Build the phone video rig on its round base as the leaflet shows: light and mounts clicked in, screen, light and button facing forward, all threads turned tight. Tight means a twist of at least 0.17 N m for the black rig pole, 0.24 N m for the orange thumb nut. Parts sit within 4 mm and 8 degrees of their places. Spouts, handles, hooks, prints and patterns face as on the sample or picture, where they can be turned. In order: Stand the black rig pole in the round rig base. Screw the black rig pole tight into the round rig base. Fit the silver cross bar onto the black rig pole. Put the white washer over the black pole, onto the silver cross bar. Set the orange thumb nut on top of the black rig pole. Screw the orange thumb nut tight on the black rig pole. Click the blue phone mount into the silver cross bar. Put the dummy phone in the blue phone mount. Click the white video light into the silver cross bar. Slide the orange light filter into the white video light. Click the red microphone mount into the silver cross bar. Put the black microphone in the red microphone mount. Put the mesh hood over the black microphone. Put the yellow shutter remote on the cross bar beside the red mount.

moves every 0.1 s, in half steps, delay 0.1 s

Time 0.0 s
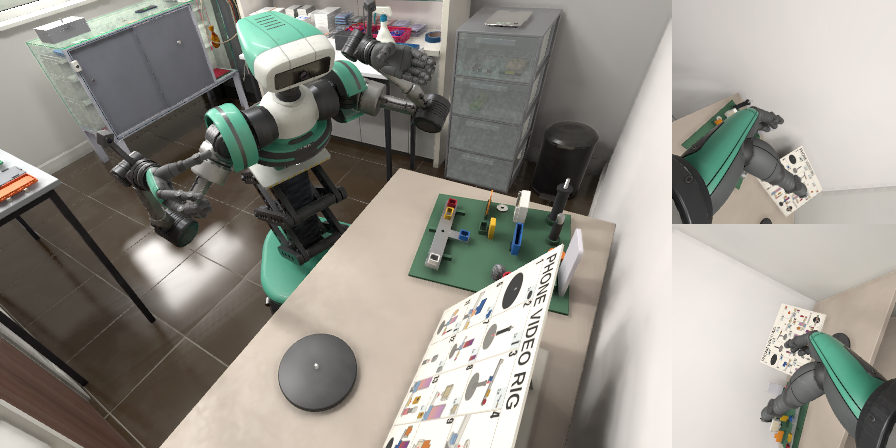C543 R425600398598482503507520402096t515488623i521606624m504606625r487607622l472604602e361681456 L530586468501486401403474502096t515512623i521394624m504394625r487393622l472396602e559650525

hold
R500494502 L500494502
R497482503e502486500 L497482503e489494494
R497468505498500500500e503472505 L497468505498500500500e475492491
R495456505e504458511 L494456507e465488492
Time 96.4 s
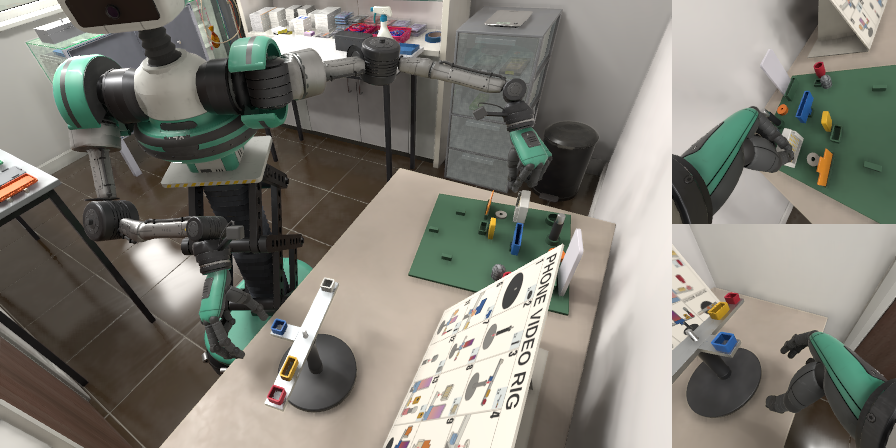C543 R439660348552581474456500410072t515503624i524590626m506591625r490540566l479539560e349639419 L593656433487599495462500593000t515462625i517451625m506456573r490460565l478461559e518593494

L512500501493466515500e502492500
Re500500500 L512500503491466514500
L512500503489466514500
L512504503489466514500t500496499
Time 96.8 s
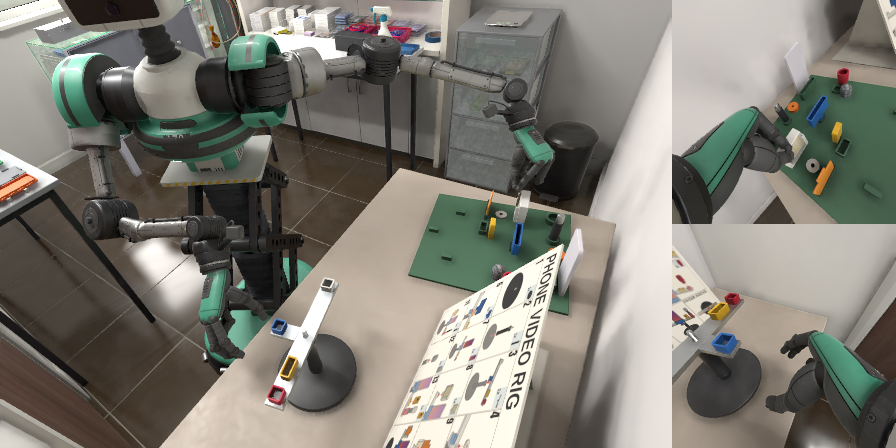C543 R439660349552581474456500410072t515503624i524590626m506591625r490540566l479539560e349639419 L595656433479597485441500581000t515463625i517451625m506456573r490460565l478461559e518593494

L512500501487468514500
L512504503487466512500
L509506504487466512500
L507506504488466510500e493494515
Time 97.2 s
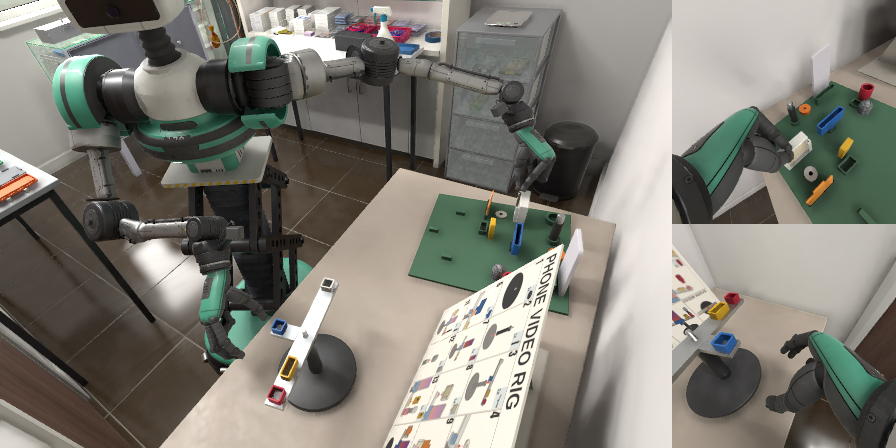C543 R439660348552581474456500410072t515503624i524590626m506591625r490540566l479539560e349639419 L597657433475593471424499565000t514462625i517451625m506456573r490460565l478461559e517594496

L508506502486468509500t500497499e491494514
L508508502486472507500
L504504501489478506500
L503504503493484503500l501500499
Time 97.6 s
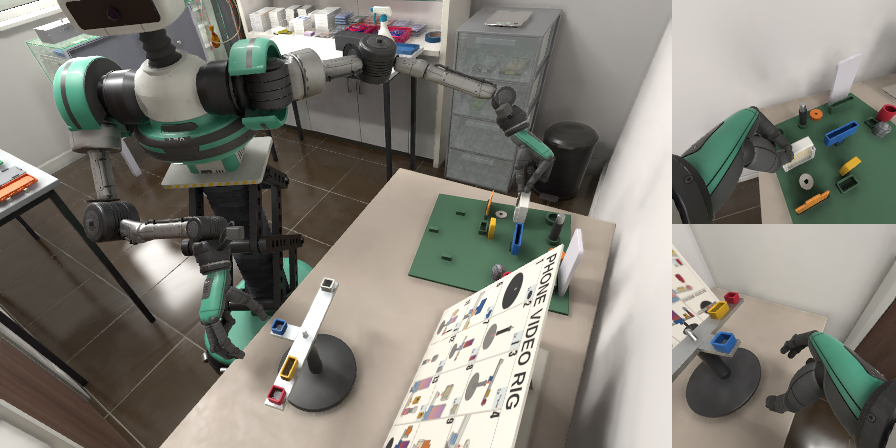C543 R439660348552581474456500410072t515503624i524590626m506591625r490540566l479539560e349640419 L599658433477588458412499547000t514463625i517451625m506456573r490460565l478461559e516594499

L502502502498492502500
hold
Lr500500499
L498500500500500500500
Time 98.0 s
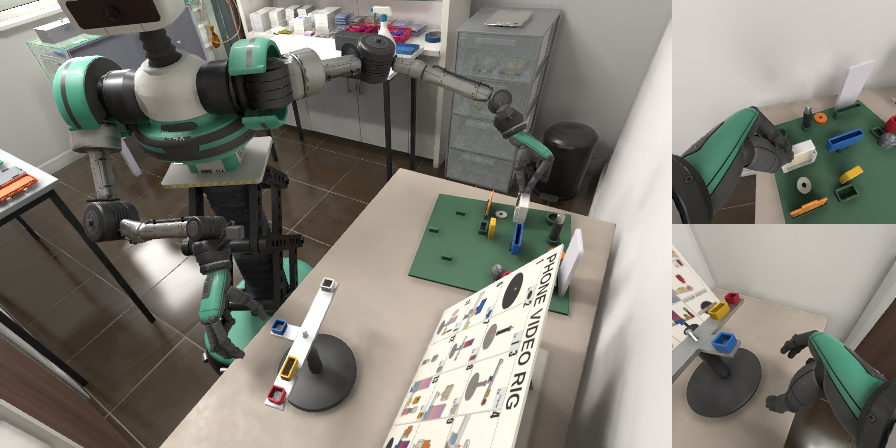C543 R439660348552581474456500410072t515503624i524590626m506591625r490540566l479539560e349640419 L599658433478586455409499542000t514463625i517451625m506456573r491460564l479461558e515593499

hold
hold
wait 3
Lt500502500i500492502m500501503
Lt500519503i499471504m500499520
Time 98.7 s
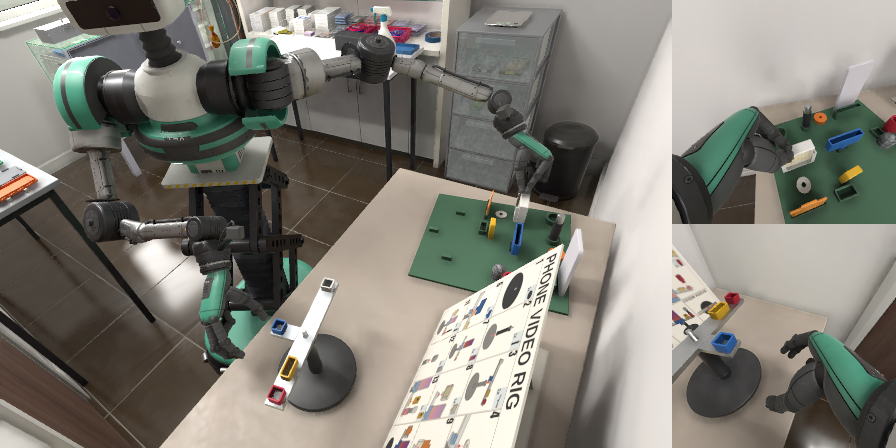C543 R439660348552581474456500410072t515503624i524590626m506591625r490540566l479539560e349640419 L599658433478586455409499542000t514463625i517450625m506456573r491460564l479461558e515593500

Lt499532502i502454502m499479543r500500501
Lt501542498i506450497m500446546r500500502l500500501
Lt501533495i506467495m501447529
Lt501520496i505484496m502464509l500500501
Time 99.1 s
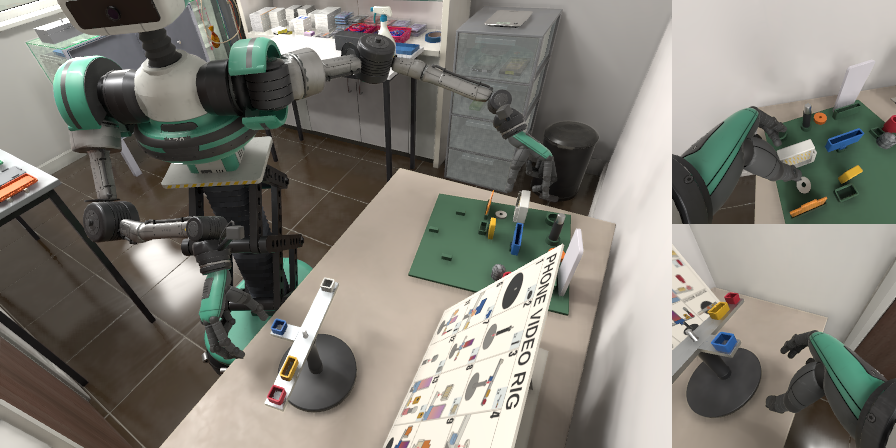C543 R439660348552581474456500410072t515503624i524590626m506591625r490540566l479539560e349640419 L599658433478586455409499542082t515504625i522402627m505412625r491460566l479461559e515593500

Li502492497m501483500l500500501
Lm500490500
hold
Lt500497501i501500500m500504500
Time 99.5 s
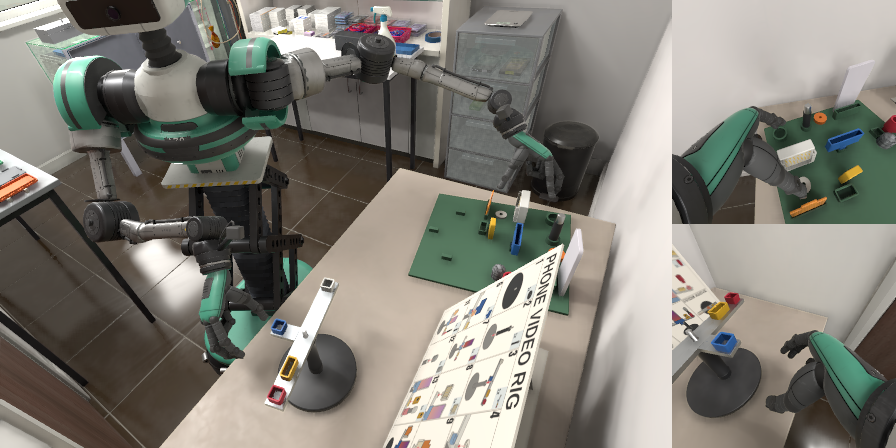C543 R439660348552581474456500410072t515503624i524590626m506591625r490540566l479539560e349640419 L599658433478586455409499542096t515513623i523398626m506394625r491460566l479461560e515593500

Lt500492502i500506500m500511500
Lt500489502i500509500m500512500
Lt500488501i500508499m500512500
Lt500490500i500508499m500512500
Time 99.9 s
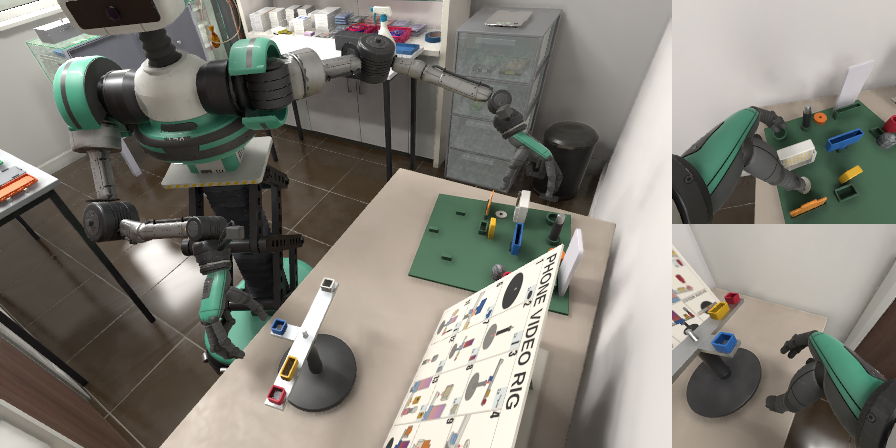C543 R439660348552581474456500410072t515503624i524590626m506591625r490540566l479539560e349640419 L599658433478586455409499542079t515501625i523408626m506407625r491460566l479461560e515593500

Lt500492500i500510500m500512500
Lt500491500i500511500m500512500
Lt500491500i500512500m500505500
Lt500492500i500504500m500505500
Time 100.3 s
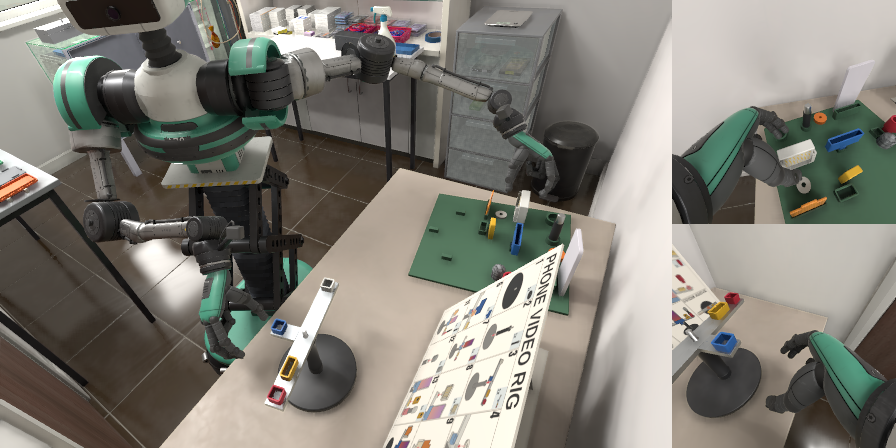C543 R439660348552581474456500410072t515503624i524590626m506591625r490540566l479539560e349640419 L599658433478586455409499542054t515490625i524421626m506421626r491460566l479461560e515593500

Lt500492500i500504500m500504500
Lt500500499r499500499l500500499
Lt500501499i500504499m500503499r499500498l500500498
Lt500497500i500501500m500500499r499500500l501500500
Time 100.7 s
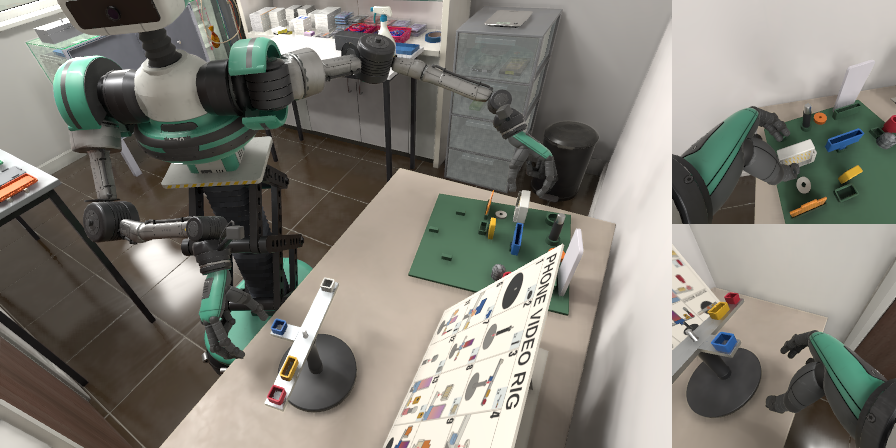C543 R439660348552581474456500410072t515503624i524590626m506591625r490540566l479539560e349640419 L599658433478586455409499542046t515486624i523425625m506425625r490460565l479461559e515593500

Lt500496500i500501500m500501500l501500500
Lt500498500i500499500m500499500r500500501l500500501
Lt500498500i500501500m500500501
Li500499500m500499500
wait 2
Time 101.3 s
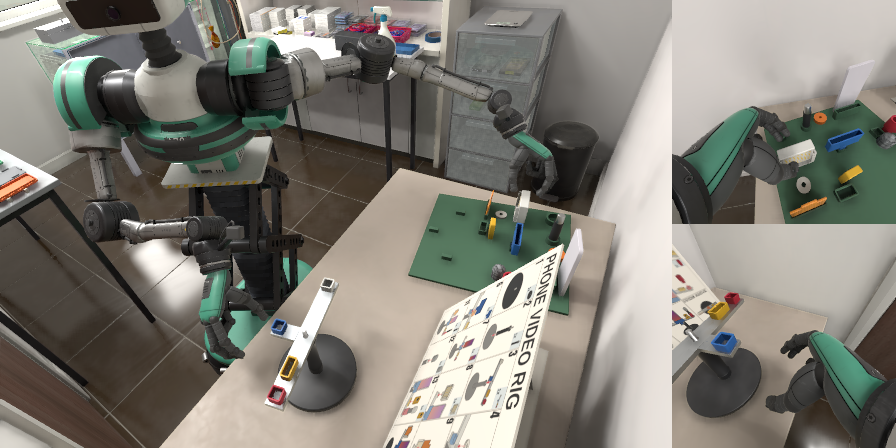C543 R439660348552581474456500410072t515503624i524590626m506591625r490540566l479539560e349640419 L599658433478586455409499542042t515481625i524425625m506425625r490460566l478461559e515593500

L497512493t500497500i500503500m500503500
L495524487t500495500i500505500m500505500
L494530482t500495500i500505500
L495526485t500495500i500505500m500504500
L496516491i500501500m500501500r500500499l501500499
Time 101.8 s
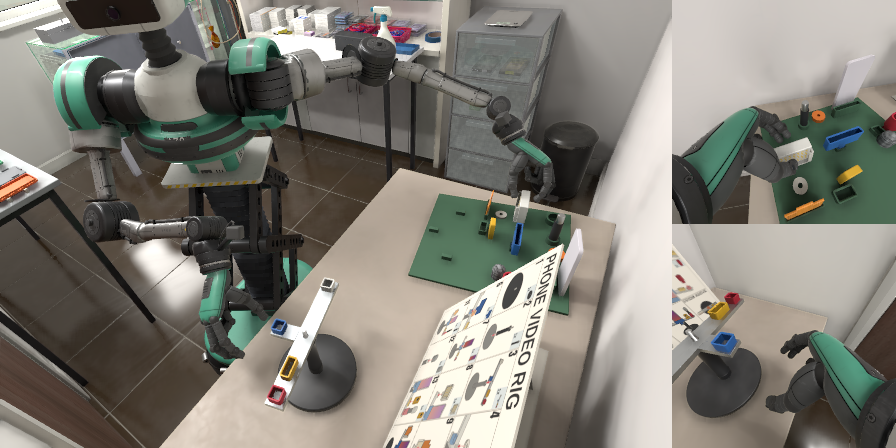C543 R439660348552581474456500410072t515503624i524590626m506591625r490540566l479539560e349640419 L598663430478586455409499542033t516477625i524430625m506429625r490460566l478461559e516596498

Lt499499500i500502500m500501500r500500501l501500500
Lt500497499m500501500r501500500
Lt499500500i500501500r500500501l500500501
hold
Lt500501500
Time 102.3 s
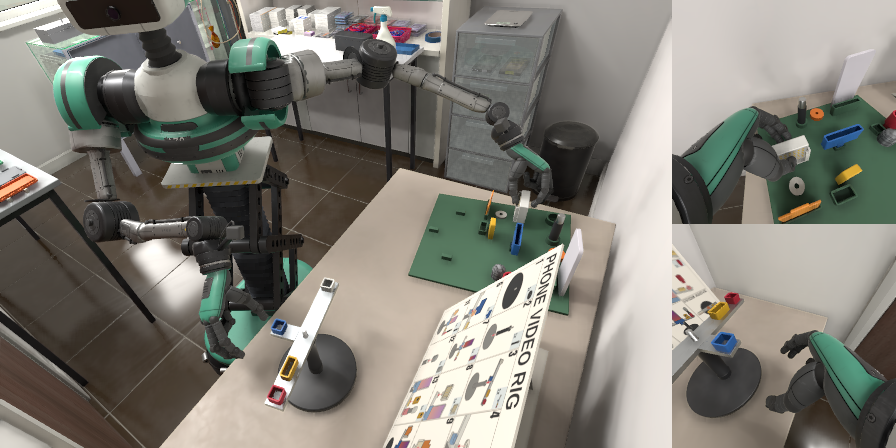C543 R439660348552581474456500410072t515503624i524590626m506591625r490540566l479539560e349640419 L598664429478586455409499542028t515474624i523432625m506431625r490460566l479461560e516596498

Lt500495500i500505500m500504500
hold
Li500505500m500505500
Lt500496500i500505500m500505500
Lt500495500i500505500m500505500
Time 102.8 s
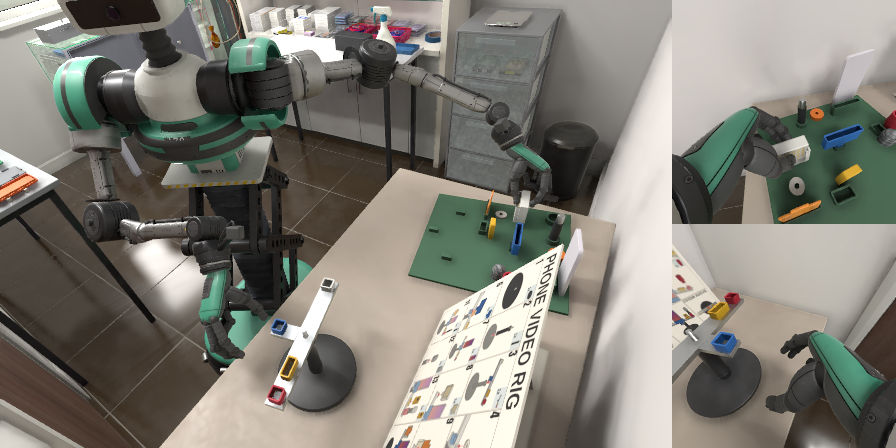C543 R439660349552581474456500410072t515503624i524590626m506591625r490540566l479539560e349640419 L598664429478586455409499542019t515470625i524437626m506436625r490460566l479461560e516596498

Lt500499500i500501500m501500500
Lt501494498i499503499m500501499r500500499l500500499
Lt501488496i499505498m500504498r500500497l501500497
Lt501485495i499507497m499507497
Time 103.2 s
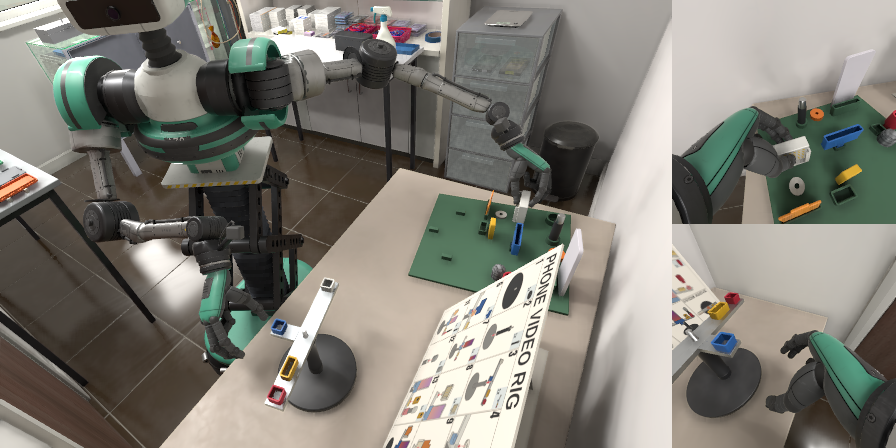C543 R439660349552581474456500410072t515503624i524590626m506591625r490540566l479539560e349640419 L598664429478586455409499542017t515469625i524438626m506437625r490460566l478461559e516596498

Lr500500497l501499497
L500494500i499508497m500508497r500500497l501500497
L500484500i499508498r500500497l501500498
L500474500t502486496r500500497l500500498
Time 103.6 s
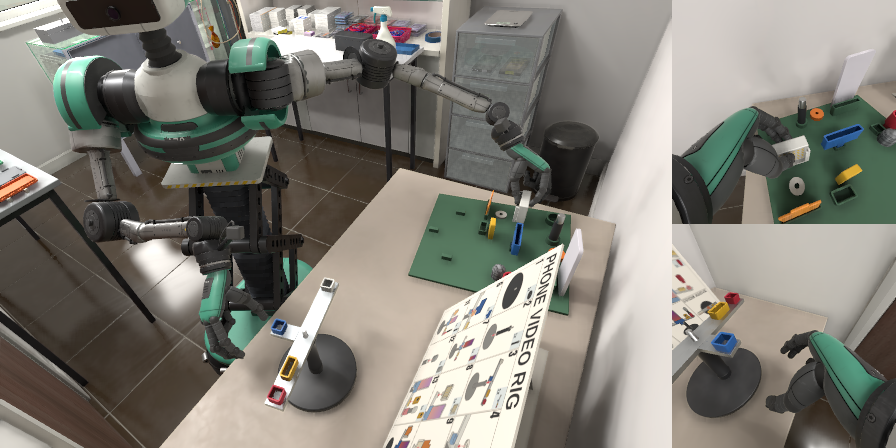C543 R439660348552581474456500410072t515503624i524590626m506591625r490540566l479539560e349640419 L598664429478586455409499542015t515468624i524439625m507438625r490460562l479461555e516596498

L500470500
L494466499r500499497l500500498
L484462497
L466454489r500499498l500499498
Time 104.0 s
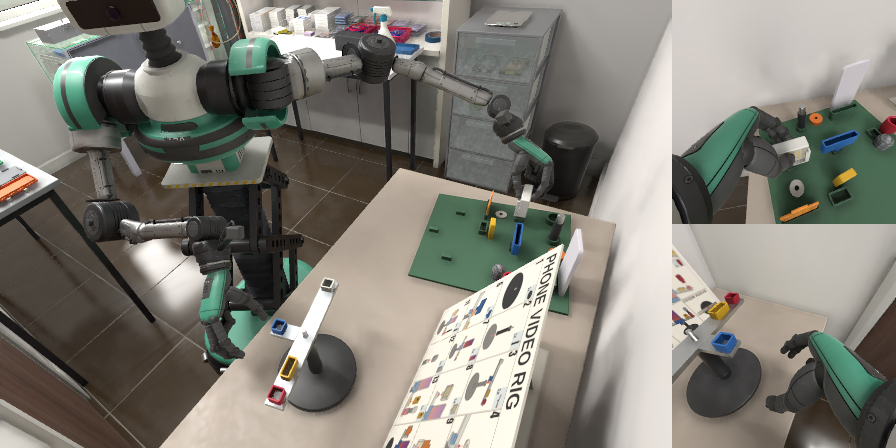C543 R440660348552581474456500410072t515503624i524590626m506591625r490540566l479539560e349640419 L597658429478586455409499542015t515468624i524439625m507438625r490460559l479460553e515591500

L439446479
L416448474
L400458468r500499499l500499499
L395480465e472412516
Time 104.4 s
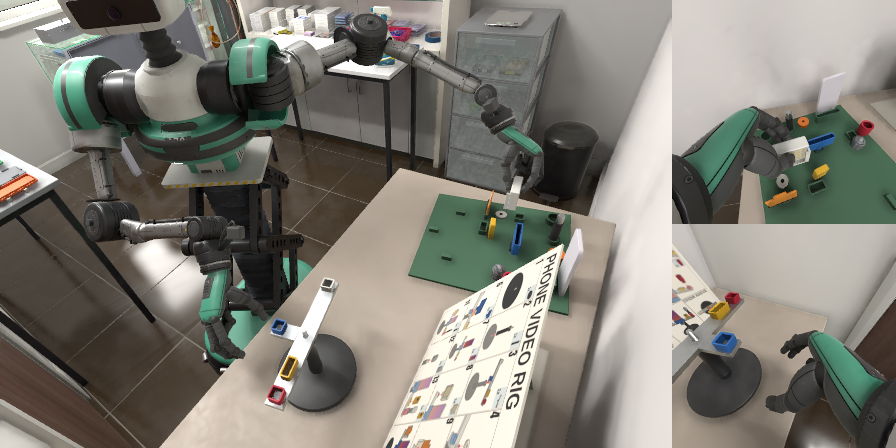C543 R440660349552581474456500410072t515503624i524590626m506591625r490540566l479539560e349640419 L584648425478587455409499542015t515468624i524439625m507438625r490459557l478459552e509577507

L395506465
L403532467r499499499
L418556472
L439562479
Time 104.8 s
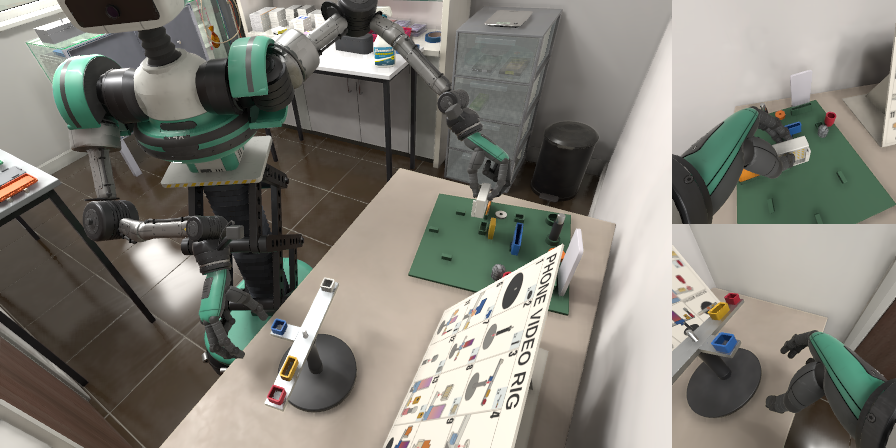C543 R439660349552581474456500410072t515503624i524590626m506591625r490540566l479539560e349639419 L563651419478587455409499542015t515468624i524439625m507438625r490458556l478459551e508561504

L460552487
L479532493
L492514498
hold
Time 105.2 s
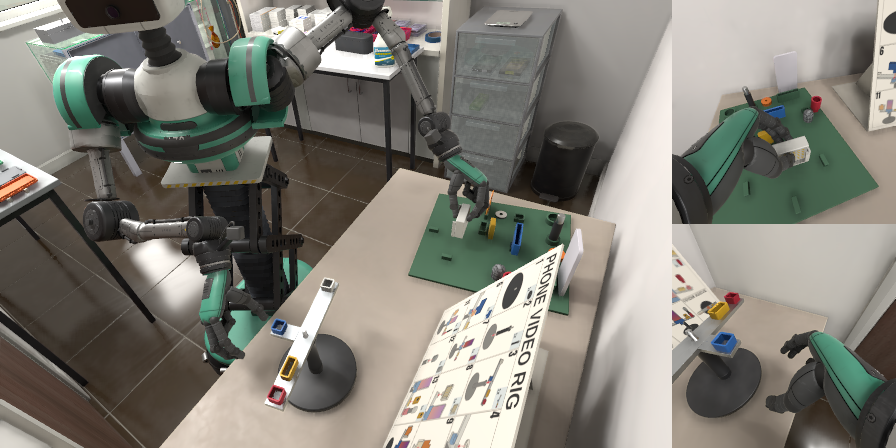C543 R440660348552581474456500410072t515503624i524590626m506591625r490540566l479539560e349639419 L556660417478586455409499542015t515468624i524439625m507438625r490458556l478459551e511559497

hold
hold
hold
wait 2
L500506500500496498500
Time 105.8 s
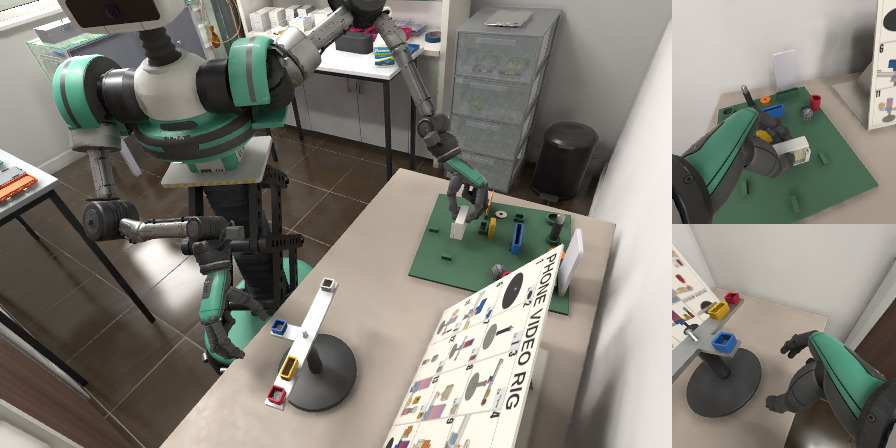C543 R439660348552581474456500410072t515503624i524590626m506591625r490540566l479539560e349639419 L556660417478586455409498542015t515468624i524439625m507438625r490458556l478459551e511559497

L498514500502492498500
L496518499502492498500t503485496r500499500
L498516500502494500500
L500512500500496500500
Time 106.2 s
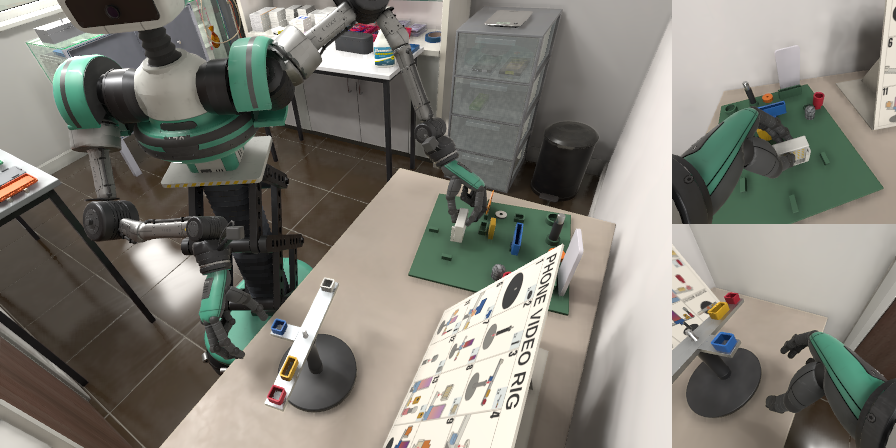C543 R439660348552581474456500410072t515503624i524590626m506591625r490540566l479539560e349639419 L556663417481587455407499537015t516468624i524439626m507438625r490457556l478459551e514555490

L502510502
L500506502
hold
hold
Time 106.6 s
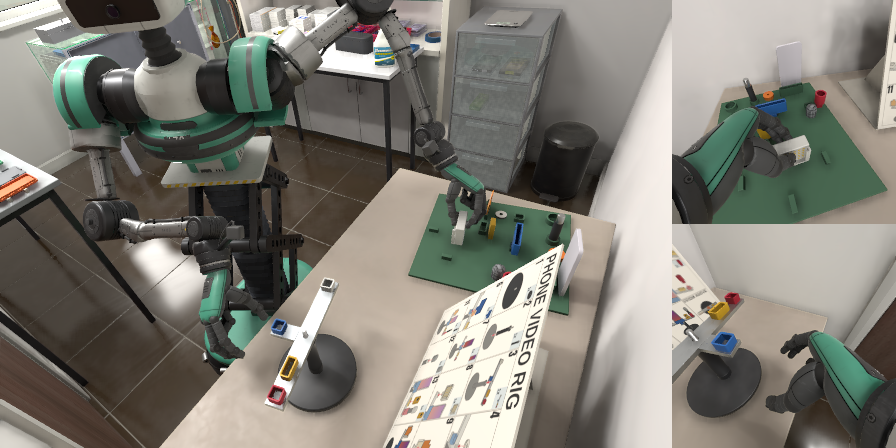C543 R439660349552581474456500410072t515503624i524590626m506591625r490540566l479539560e349639419 L556665417481587455407499536015t516468625i524439626m507439625r490457556l478459551e515556489

Lt501493498i499504499m499503499
Lt501500500i500501500m500501500
L500498502t500501500i500499500m500499500
Lt500501500i500498500m500498500
Lt500501500i500497500m500497500
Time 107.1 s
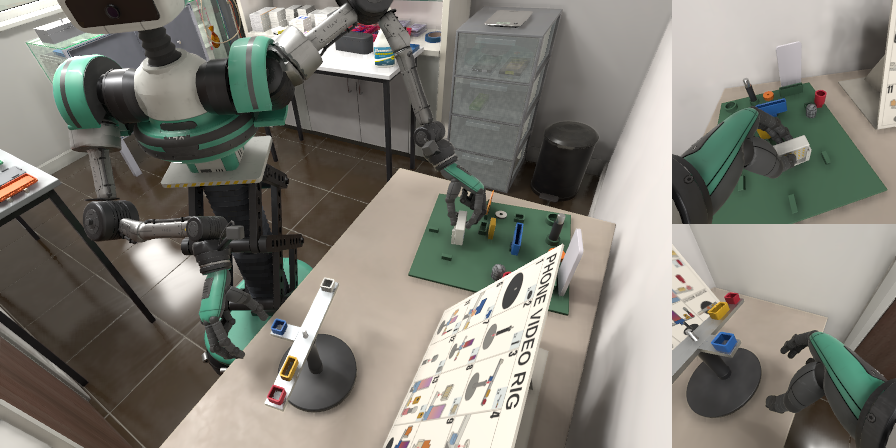C543 R439660349552581474456500410072t515503624i524590626m506591625r490540566l479539560e349639419 L556665417481587455407499536018t516471625i524438626m507437625r490457556l478459551e515556489

L500498500t500502500i500497500m500497500
L501490504t499508500i500492500m500492500r500502503l500500502
L504480509t499509500i500491500m500491500r500503504l500501503
L507470516r500502506l501502506
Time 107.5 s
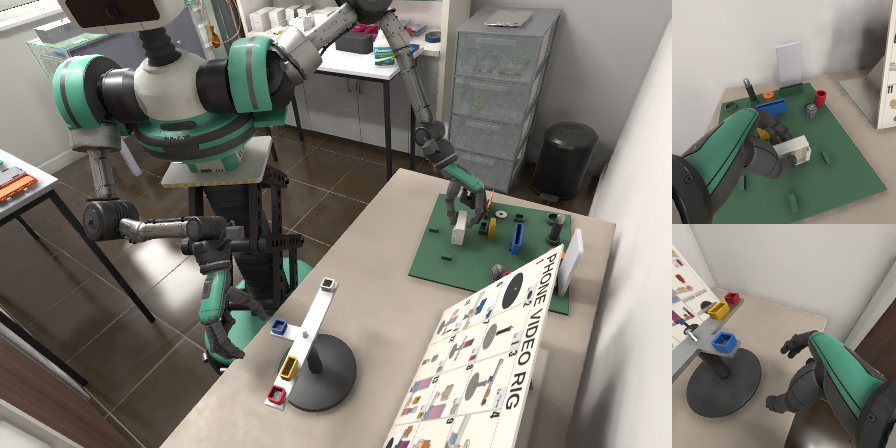C543 R439660348552581474456500410072t515503624i524590626m506591625r490540566l479539560e349639419 L556664418481587455407499536029t516475625i524431626m507431625r490458558l478459552e513555490

L508466518r500500504
L506468518r500500503l500500503
L505476513r500500502l500500502
L503486507r500500502
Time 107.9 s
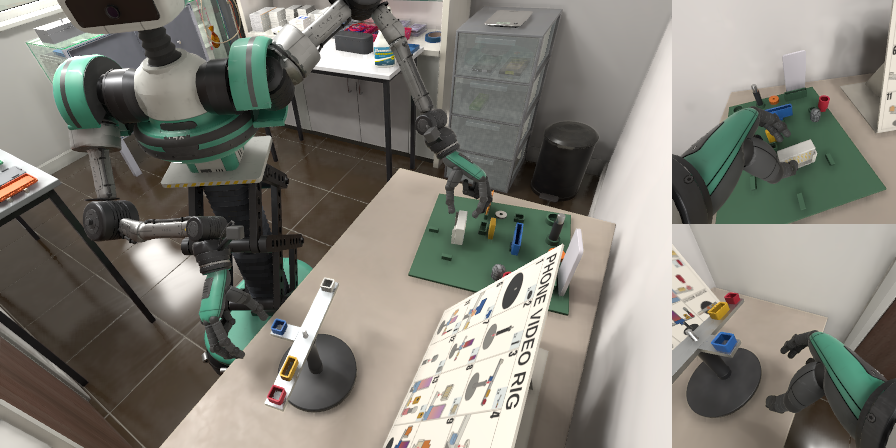C543 R439660349552581474456500410072t515503624i524590626m506591625r490540566l479539560e349639419 L558657421481587455407499536039t515480625i524426626m507426625r490460563l478460557e509554497

Lr500500502
Lr500500502l501500501
hold
hold
Lt500503501i499495501m499504498
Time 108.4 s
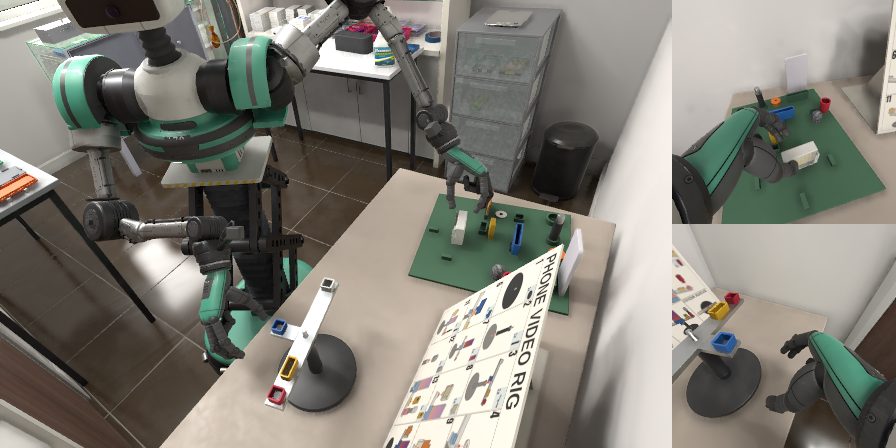C543 R439660348552581474456500410072t515503624i524590626m506591625r490540566l479539560e349639419 L558656421481587455407499537039t515480625i524426626m507426625r490460566l479461559e509554498

Lt500513501i497485501m498517487
Lt500524500i494475500m499529467
Lt500527498i493475498m500523459
Lt500520497i494484496m501511466
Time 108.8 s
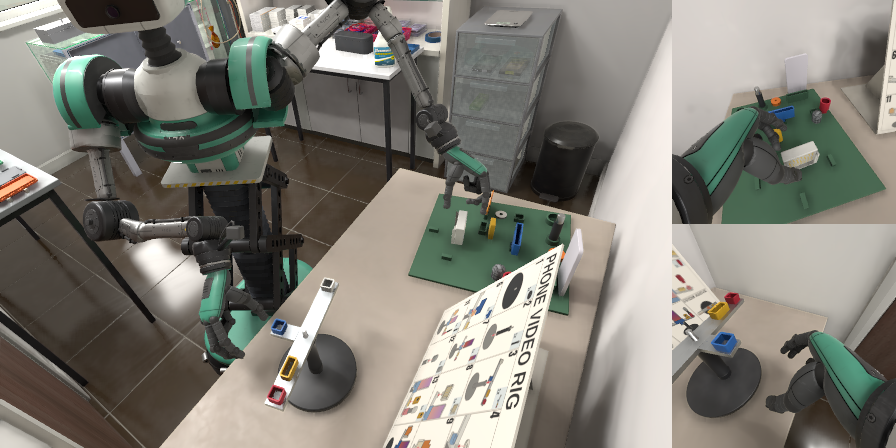C543 R439660348552581474456500410072t515503624i524590626m506591625r490540566l479539560e349639419 L558656421481587455407499536060t515503625i518401626m505455593r490460566l479461559e509554498

Lm501503485
Lt500503499m501501494
Lm500500497
L500498500t500498501i500502501
L504488501502506498500t500492501i500507500
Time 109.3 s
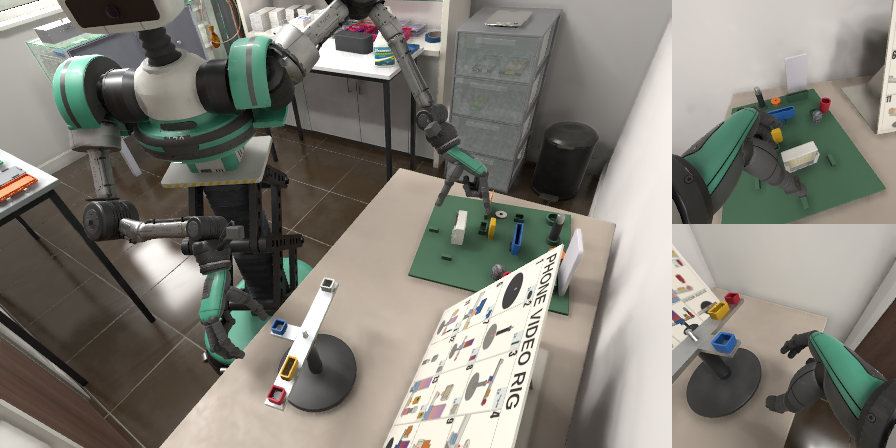C543 R439660348552581474456500410072t515503624i524590626m506591625r490540566l479539560e349639419 L558656421481587455407499537070t515512623i515399625m506457575r490460566l479461559e509554498

L507476504503512497500t500487501i500510500m500500499
L514464509503518495500t500487501i500510496e474550566
L515458514505524495500i500511489e477538550
L517452514505528495500t500496499i501512483e486500515
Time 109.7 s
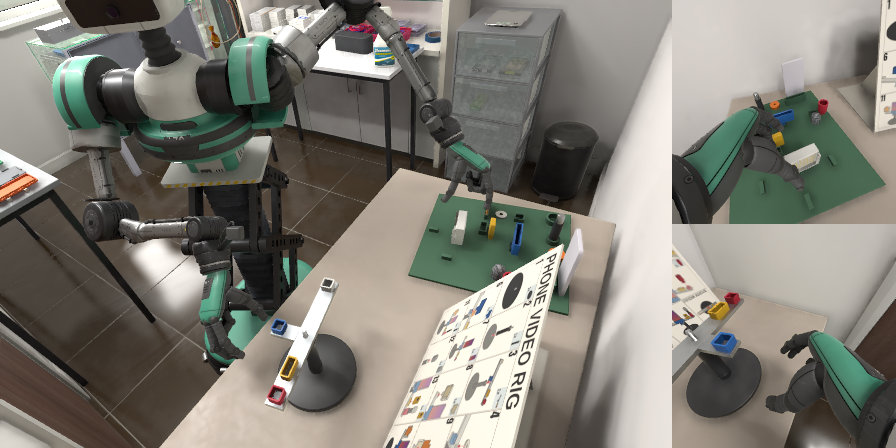C543 R439660348552581474456500410072t515503624i524590626m506591625r490540566l479539560e349639419 L560651422479589458411501545049t515498627i515412623m506457574r490460566l479461559e504561507

L520450512505530495500t500499497i501510486e495470487
L524446511506532493500t500495493i500503493e498466481
L528442514504534491500t500490486i500503498e500482490
L533440519504536489500t500489484e501506504
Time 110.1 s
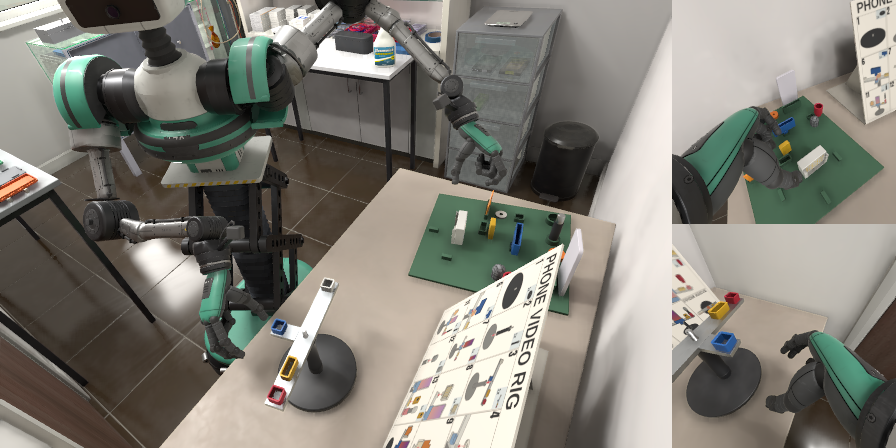C543 R439660348552581474456500410072t515503624i524590626m506591625r490540566l479539560e349639419 L564641425475591467423502563038t516493621i516423608m506457574r490460566l479461559e504555505

L538444524504536489500t501491488e506532511
L543454528506536491500t500499502i501505499m500500499e514552511
L551468527506536491500t500504503i500501500m501500500e526566504
L555486528506534491500t500499498m500500501e537574492
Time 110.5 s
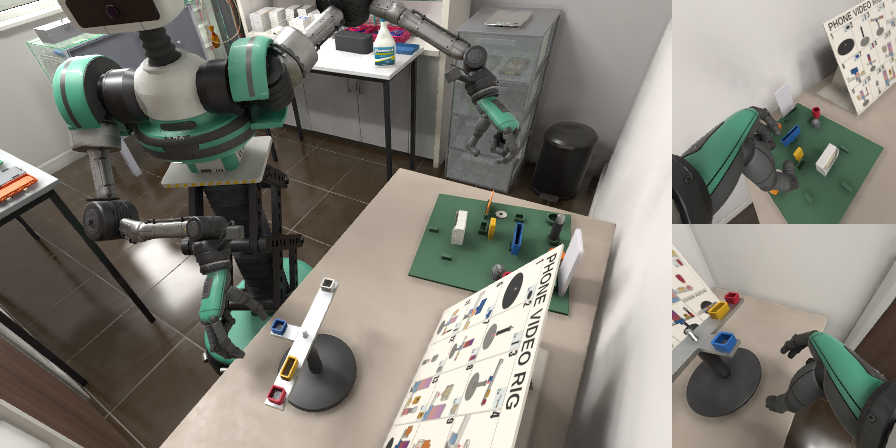C543 R439660349552581474456500410072t515503624i524590626m506591625r490540566l479539560e349639419 L572630430475594476441505581027t516484611i517427607m506457574r490460566l479461559e507564507

L552516524506534489500t500490494i501507498m500500499r500500499l500500499e540572478
L543542518506536489500t501480493i503516494m500500497r500500497l500500497
L532560511504536489500t500501499i499497501m500500499r501500500l500501500
L525566505505536487500t500506500m500500502r500500501l500500501
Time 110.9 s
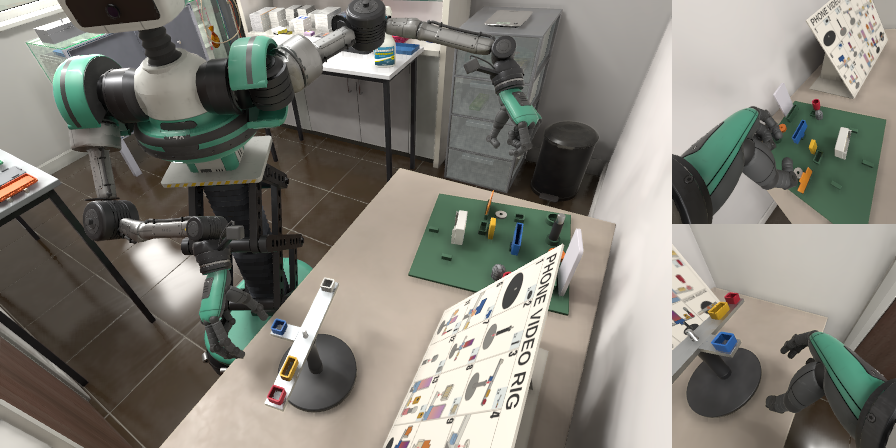C543 R439660349552581474456500410072t515503624i524590626m506591625r490540566l479539560e349639419 L583635435477596486464505593010t516472605i518437604m506457572r490460564l479461557e515578500

L518570502505534487500t500509501i498489503m500500502r500500502
L513572499505534487500l500500501
L509574498505534485500
L507574495505536485500
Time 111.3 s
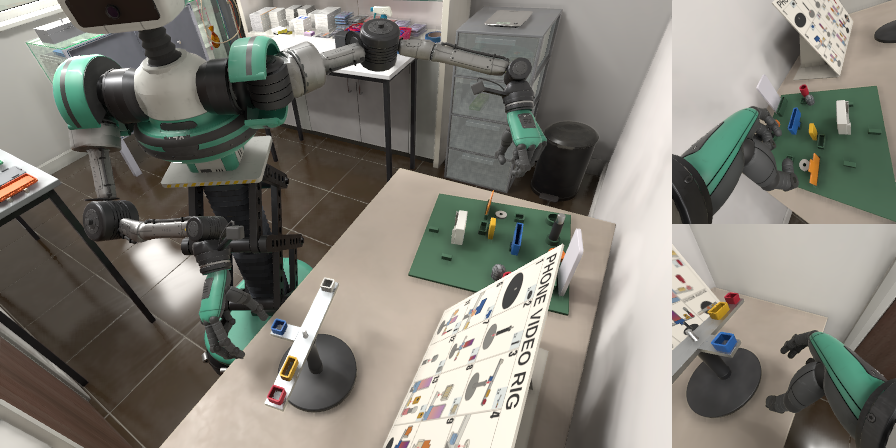C543 R439660349552581474456500410072t515503624i524590626m506591625r490540566l479539560e349639419 L586649436483598493488505599025t516481606i516426607m506457574r490460566l478461559e520587492

L505572495503534484500
L503572495503534484500
L501570494503532484500
L501562494503528486500
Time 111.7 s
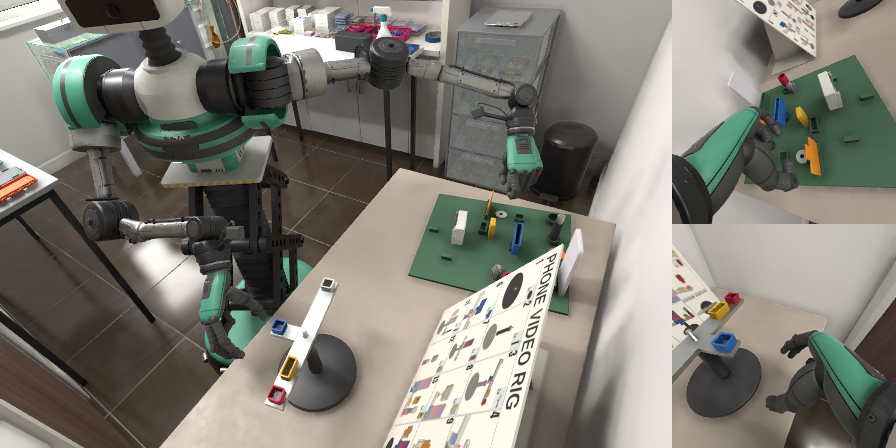C543 R439660348552581474456500410072t515503624i524590626m506591625r490540566l479539560e349639419 L588665435493600498513503599025t516481606i516426607m506457574r490460566l478461559e523595483

L501548496502518490500e502536474
L500534498501508494500e497534487
L498518500e498518498
hold
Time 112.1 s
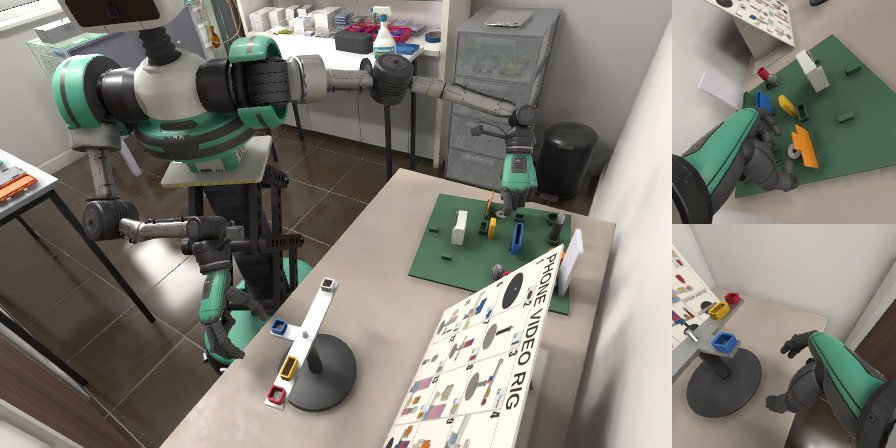C543 R440660348552581474456500410072t515503624i524590626m506591625r490540566l479539560e349639419 L588674434499600500524501597025t516481606i516426607m506457574r490460566l478461559e523601479

hold
hold
hold
L500514498t500499500
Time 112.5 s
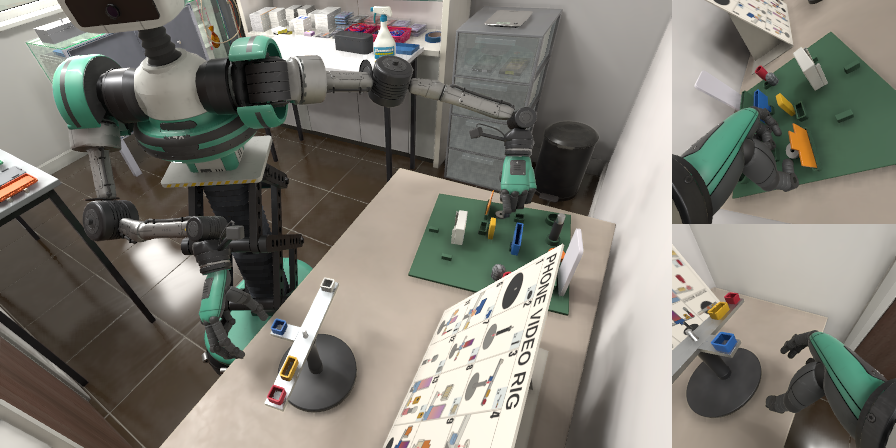C543 R439660348552581474456500410072t515503624i524590626m506591625r490540566l479539560e349639419 L588674434499600500524501597025t516481606i516426607m506457574r490460566l478461559e523601479

L500530498502502500500t500495499i501505499m500500499r500500499l501500499
L500538498t500498500i500502500m500500501r500500501l501500500e497530475
L500532498t501495499i501506499m500500499r500500499e494532480
L498522500t501488497i502511496m500500497r500500497l500499498e494522490
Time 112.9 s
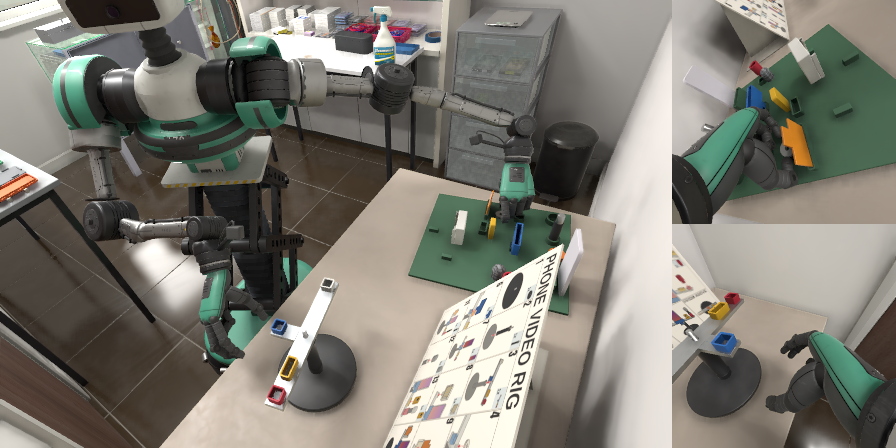C543 R439661349552581474456500410072t515503624i524590626m506591625r490540566l479539560e349640419 L588681434498600501525500597020t516477606i517429607m506457574r490460566l479461559e523606475

Lt500499500i500501500m500499500r499500500l500500501e497504495
Lt500505501i499495502m500500502r500500501l500500501
Lt500507502i499493503m500500502r500500502
Lt500506502i499494502
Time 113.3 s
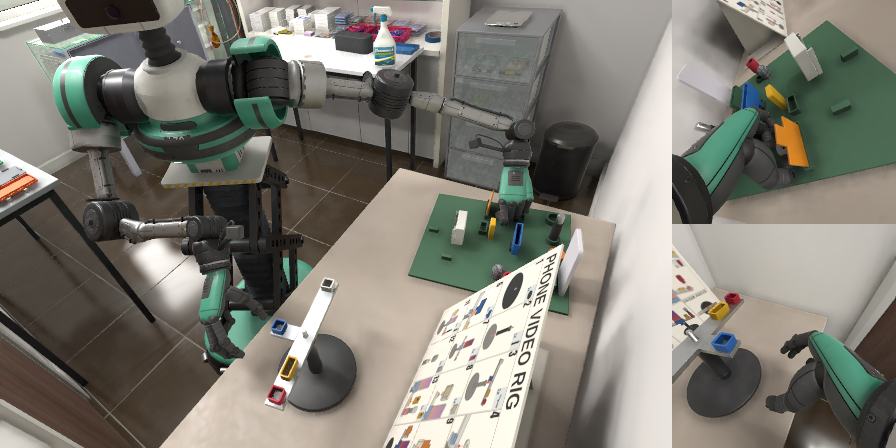C543 R439660349552581474456500410072t515503624i524590626m506591625r490540566l479539560e349639419 L588681434499600500525500597018t517477606i517431606m506456574r490460566l479461560e523607474

Lt501500501i500500502
Lt500497500i500504501
Lt500496500
Lt500495500i500505500
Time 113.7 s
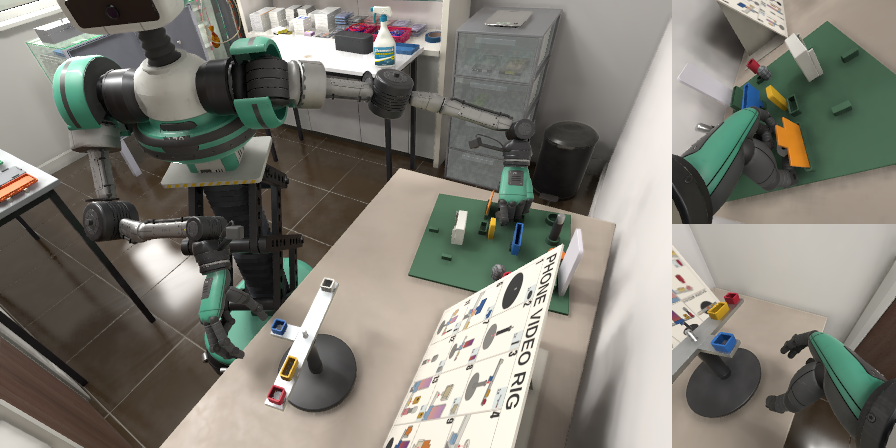C543 R439660348552581474456500410072t515503624i524590626m506591625r490540566l479539560e349639419 L588681433499600500525500597017t517475606i517432607m506456574r490460566l479461560e523607474

Li501505500
hold
Lt500502500i500501500
Lt500500499i500502499m500500498r500500498l500500499
L502502502t500498499i500503499m500500497r500500497l501500497
L501496504m500500497
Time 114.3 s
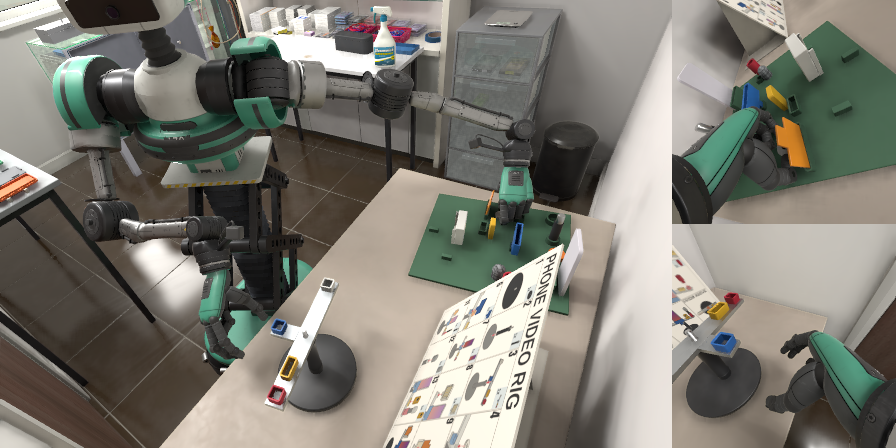C543 R439660348552581474456500410072t515503624i524590626m506591625r490540566l479539560e349639419 L588681433499600500525500597014t517474606i518435607m506456573r490460565l479461559e523607474

L502488502t501497499i501503499m500500497r500500497l501500497
L500482500t501497499i501504499m500500497r500500497
L498480500m500500497l500500498
L498476500m500500497r500500497l500500498
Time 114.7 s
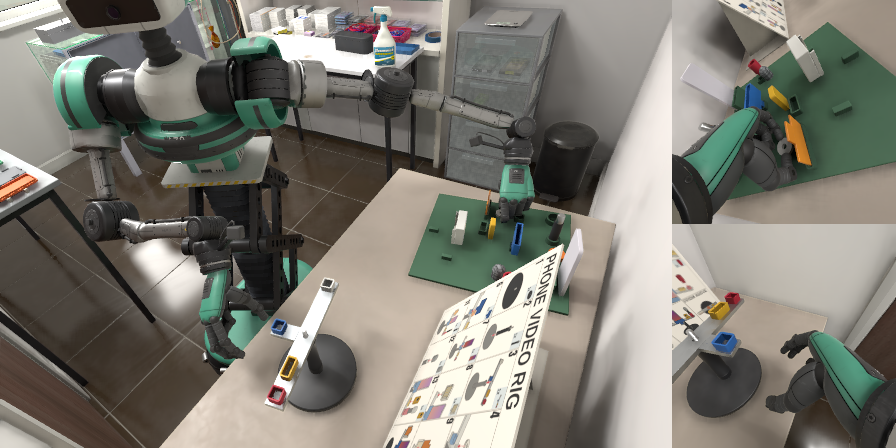C543 R440660349552581474456500410072t515503624i524590626m506591625r490540566l479539560e349639419 L588679434499600501525500597012t518472606i518435607m506456569r490460561l479461556e523605476

L500470500m500500497l500499498
L500466500t499498499i500505499m500500497r500499498
L500468502
L500480500m500499499r500499499l500499499
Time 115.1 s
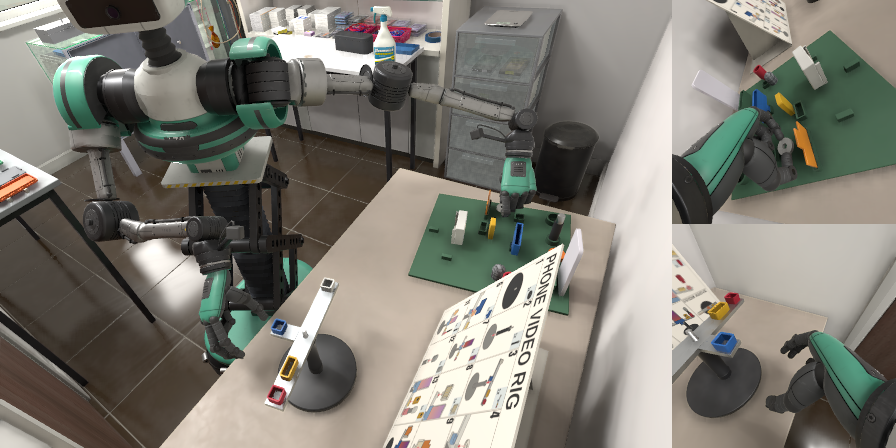C543 R439660348552581474456500410072t515503624i524590626m506591625r490540566l479539560e349639419 L588673434499600501525500597012t518472606i517435608m506456565r490459559l479460553e522602480

L500492500
hold
Li501505498r499499499
L498498498
L493488486500498500500i501504498
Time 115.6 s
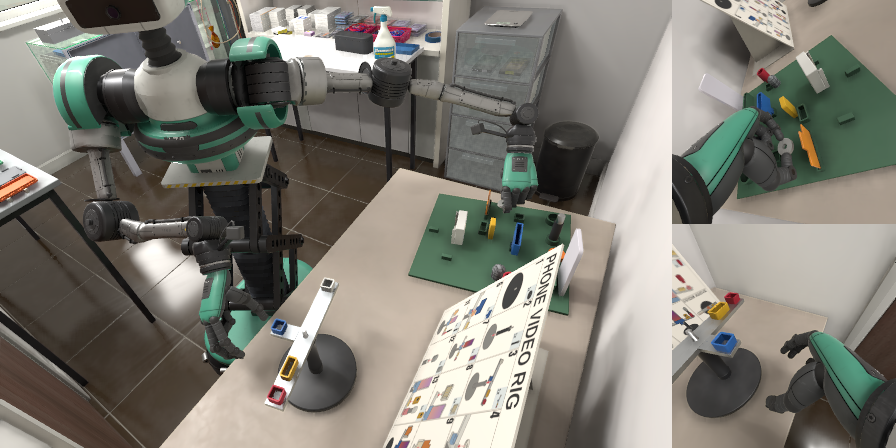C543 R439660348552581474456500410072t515503624i524590626m506591625r490540566l479539560e349639419 L588671434499600501525500597012t518472607i517435608m506455565r490458558l478459552e523602480

L484474470500496500500t500499499m500500501r500500501
L472460449500492498500t499499499l500500501
L459450434500492498500i500503498m500501502r500500502
L447444423498490500500l501501502
